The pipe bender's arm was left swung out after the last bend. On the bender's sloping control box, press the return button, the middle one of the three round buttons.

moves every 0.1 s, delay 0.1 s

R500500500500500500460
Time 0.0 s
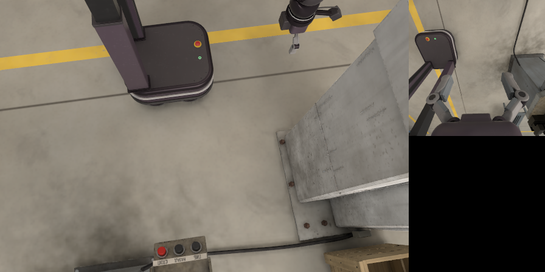C574 R558687372500600500513500401070e543638393

R499500497499501499460
R496500492498503499460
R491500485496506497460
R487499478494509495460
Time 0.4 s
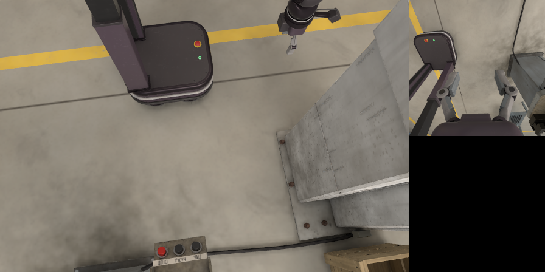C574 R557687370501600498510498401047e542638392

R483499472493511494460
R481498467492513494500
R480497465491514493500
R479496463490515493500
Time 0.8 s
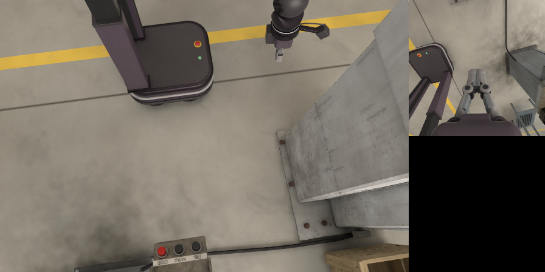C574 R549686357509599486492487401000e533638386

R478495463490515493500
R479494463491514492500
R478494462491514492500
R477493461491514493500
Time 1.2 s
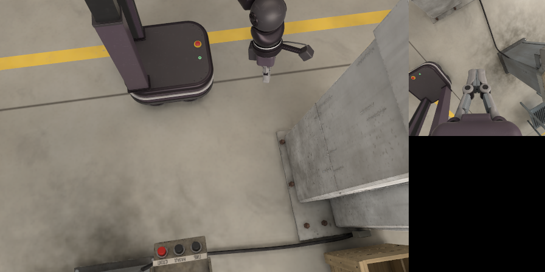C574 R539684340516594470468476408000e522638379

R477492460491514492500
R477491459491514492500
R476491459492514492500
R475491458492514492500
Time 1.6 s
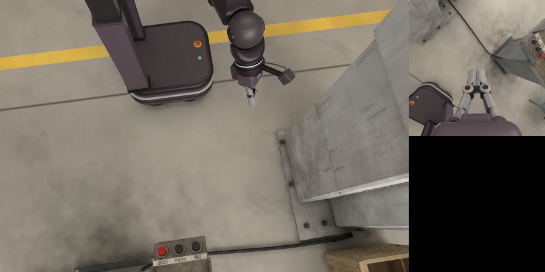C574 R529680322519587454446470421000e512638370

R475490457492514491500
R474489456492514491500
R474489456492513491500
R474489456492513491500
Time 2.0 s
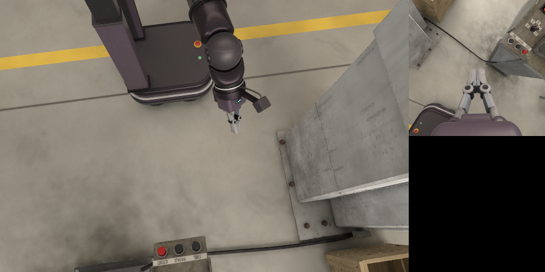C574 R517676303519578441427471438000e502638358

R474489456493513491500
R474490456493512492500
R474490455493512492500
R473490456494511491500
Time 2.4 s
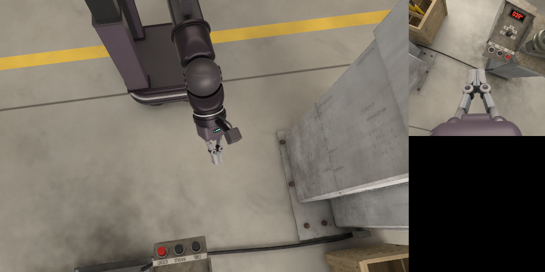C574 R506672283516569430413476456000e494638344

R474491456495511491500
R473491456495511491500
R474492455495511491500
R473493455496510491500
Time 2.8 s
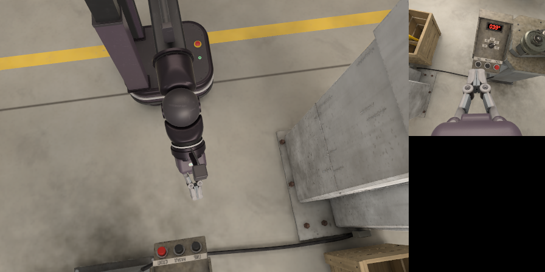C574 R494668263513561422405486473000e485638329

R475494458497509492500
R477496462498509493500
R483497471499507494500
R488498480499504496500
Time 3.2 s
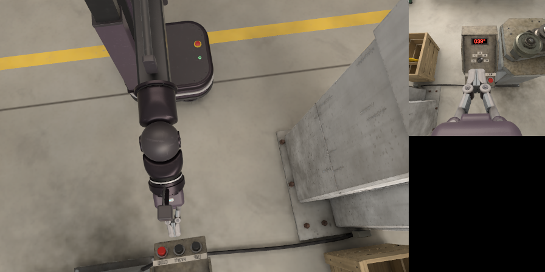C574 R483666246509557419401497487000e477638312

R493499490500502498500
R498499497500501499500
hold
hold
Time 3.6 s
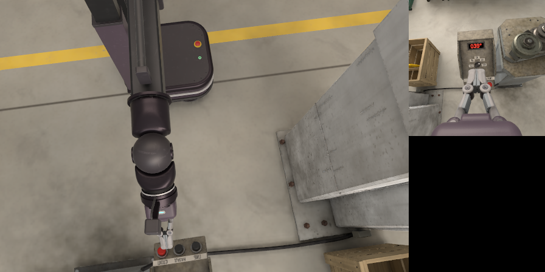C574 R480666242509557418401500490000e474638307

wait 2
R500500500
R500502500
R500507500e501507500
R501512500e501513500
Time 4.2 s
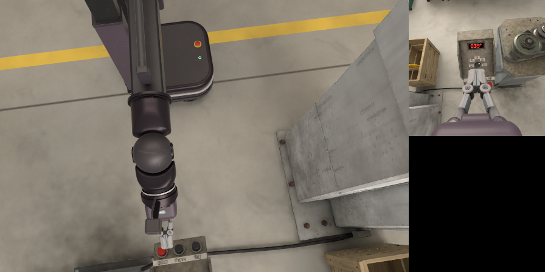C574 R480666242509557418401500490000e474638307

R501517500e501517500
R500520500e500520500
R500524500e500521499
R500528500e501522498
